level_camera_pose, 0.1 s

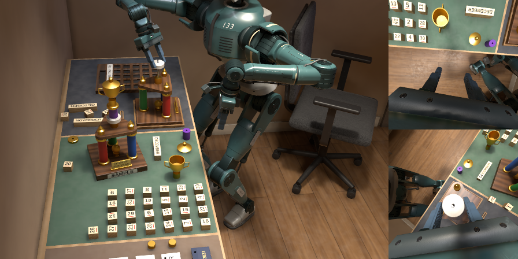R -108 946 1693, 39 87 -29, -60 1 -80, 49. L 135 996 1376, -14 99 0, 2 1 100, 54. Base. Camera 1202, 2 60 80, 100 -4 0
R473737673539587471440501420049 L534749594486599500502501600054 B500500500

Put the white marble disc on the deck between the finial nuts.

R473743673539587471440501420039
